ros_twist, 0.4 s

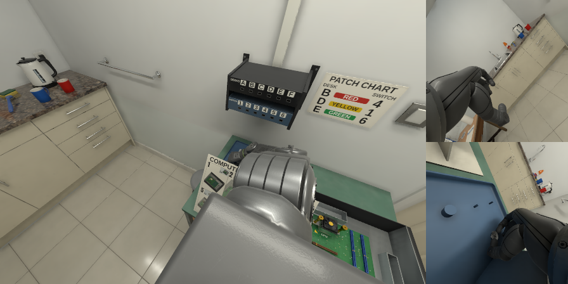R 266 -616 4, 9 -22 -97, 92 38 0, 8, tips 15 24 90, 15 52 92, 5 37 62, -8 33 56, -18 33 50. L 530 300 378, 41 8 -91, -90 15 -40, 28, tips 13 -11 91, 13 -67 92, 5 -36 62, -8 -34 55, -18 -33 50. Base. Head -60 46. Camera 92 -71 772, 35 -61 -72, -87 -50 0

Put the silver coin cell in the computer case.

right_twist: {linear: {x: 0.000, y: 0.000, z: 0.000}, angular: {x: 0.00, y: 0.00, z: 0.00}}
right_gripper: {position: 0.000}
right_thumb: {thumb_x: -0.001, thumb_y: 0.008, thumb_z: -0.003}
right_index: {index_x: 0.001, index_y: -0.008, index_z: -0.006}
right_middle: {middle_x: -0.002, middle_y: 0.000, middle_z: -0.008}
right_ring: {ring_x: 0.000, ring_y: 0.000, ring_z: -0.003}
right_little: {little_x: 0.001, little_y: 0.000, little_z: -0.006}
left_twist: {linear: {x: 0.000, y: 0.000, z: 0.000}, angular: {x: 0.00, y: 0.00, z: 0.00}}
left_gripper: {position: 0.029}
left_thumb: {thumb_x: 0.000, thumb_y: 0.000, thumb_z: 0.000}
left_index: {index_x: 0.000, index_y: 0.000, index_z: 0.000}
left_middle: {middle_x: 0.000, middle_y: 0.000, middle_z: 0.000}
left_ring: {ring_x: 0.000, ring_y: 0.000, ring_z: 0.000}
left_little: {little_x: 0.000, little_y: 0.000, little_z: 0.000}
cmd_vel: {linear: {x: 0.000, y: 0.000}, angular: {z: 0.000}}
head: {pan: 0.00, tilt: 0.00}
